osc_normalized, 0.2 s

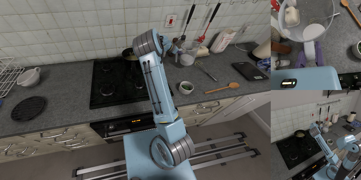R 617 -283 167, -4 -88 -47, -100 3 4, 22. Base. Camera 14 170 597, 60 -11 -79, -19 -98 0

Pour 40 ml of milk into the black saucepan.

[0.008, 0.029, -0.011, 0.089, -0.044, -0.244, 0.99, 0.000, 0.000, 0.000]
